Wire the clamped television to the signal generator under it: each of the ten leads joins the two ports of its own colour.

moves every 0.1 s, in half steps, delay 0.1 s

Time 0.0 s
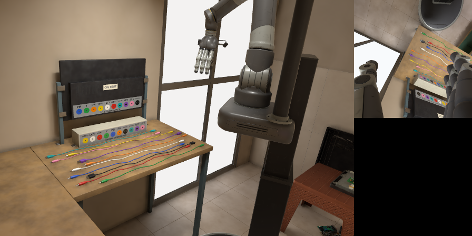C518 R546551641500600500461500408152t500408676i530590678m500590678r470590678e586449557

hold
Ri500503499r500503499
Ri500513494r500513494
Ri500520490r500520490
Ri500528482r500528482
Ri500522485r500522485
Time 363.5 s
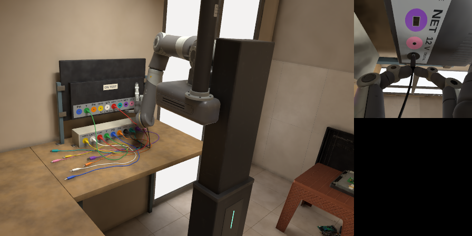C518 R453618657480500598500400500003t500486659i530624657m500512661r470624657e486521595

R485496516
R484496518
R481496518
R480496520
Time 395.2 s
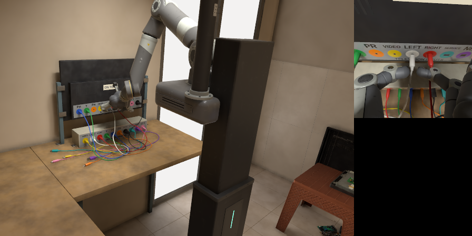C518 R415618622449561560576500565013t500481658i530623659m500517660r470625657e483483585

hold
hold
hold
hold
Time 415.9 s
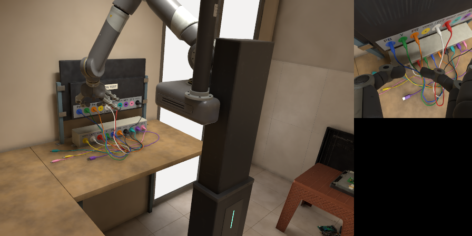C518 R400603585487582556597498526029t500473658i530623659m500525660r470623659e463462548

R476498463483530496500
R478498464483530496500
R478500464482530498500
R476504468483530501500
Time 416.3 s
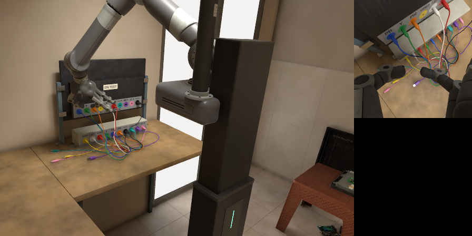C518 R395603575503590544600497500029t500473658i530622659m500525660r470623659e459467548

R472506470483530501500
R471510471483530501500
R470512473482530502500
R468516476483530503500
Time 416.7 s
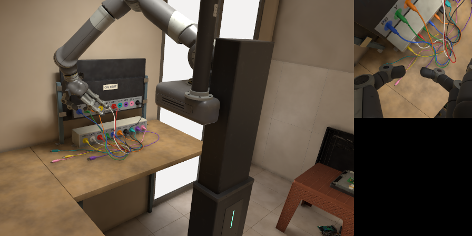C518 R388605568511595530597496476029t500473658i530622659m500525660r470623659e455474550

R467518478483530503500e487544523
R467520478484528506500e493548533
R467520481484530506500e497548534
R467520481486530507500e496548531
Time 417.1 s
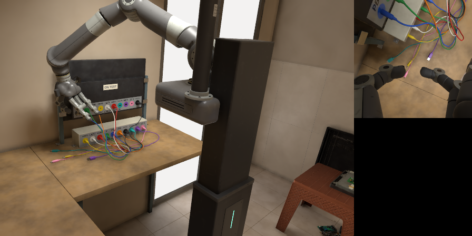C518 R382609564513598518591496458029t500473658i530622659m500525660r470623659e453482554

R466520483485530509500e498546529
R465524484486530510500e500548529
R467530488486530510500e502552530
R466536494486528510500e506556530
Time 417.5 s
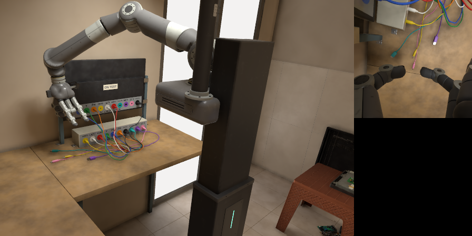C518 R374614559510599504578495438029t500473658i530622659m500525660r470623659e452493560

R463542502487528513500e506568535
R461552508488530514500e509576534
R461560515490530515500e505570522
R459566519490530515500e499568509
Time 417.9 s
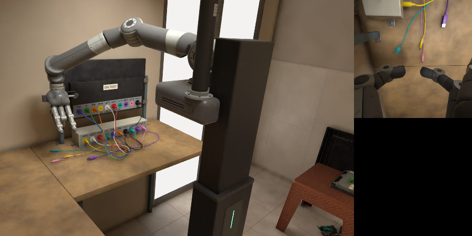C518 R365624560501600493562494422029t500473658i530622659m500525660r470623659e453508567

R461572520492526516500
R470576524494518513500
R479572525496512509500
R487562520500506507500
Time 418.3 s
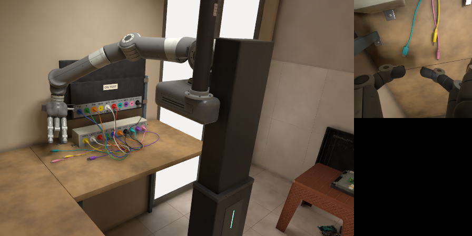C518 R357642565490599487547493412029t500473658i530622659m500525660r470623659e452528566

R491548513501502506500
R496526507
R498508503501500503500
hold
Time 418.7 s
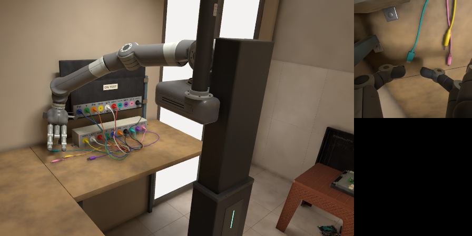C518 R356649567487598487546494411029t500473658i530622659m500525660r470623659e451534565

hold
R500518500500502500500
R500538500498502499500
R500544500e501552484
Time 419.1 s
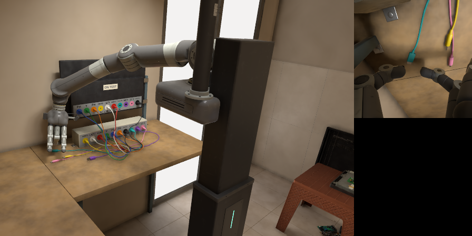C518 R356652567487598487545494411029t500473658i530622659m500525660r470623659e451536564

R499538502500502500500
R502532504500502500500
R501522503
R499512502
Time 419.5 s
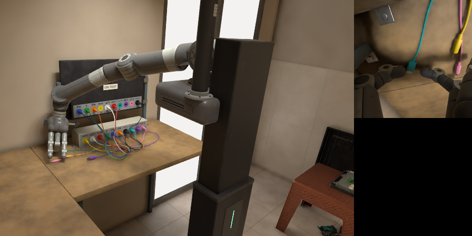C518 R356660568488598486545493411029t500473658i530622659m500525660r470623659e451545560

hold
hold
hold
R502506501t500505500i500502498m500495500r500502498
R504510501
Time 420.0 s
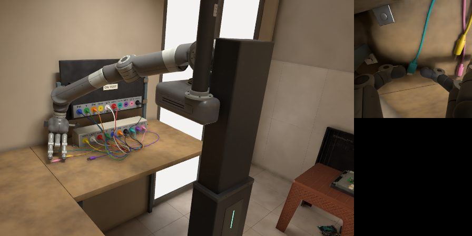C518 R356660568487598487545494411029t500473658i530622659m500525660r470623659e450547559

Rm500495500
Rt500503500i500503497m500495500
Rt500503500m500495500
Rt500503500m500495500
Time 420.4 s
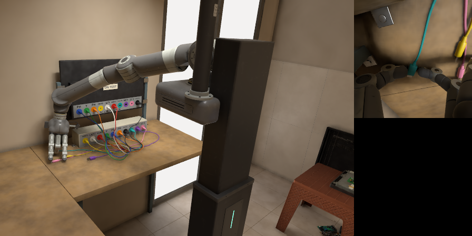C518 R356662568487598487544494411018t500477658i530621660m500519660r470622660e451548559

Rt500504500m500495500
Rt500500499m500499499
Rt500501499i500502498m500497498r500502498
Rt500503497i500499501m500494496r500498502
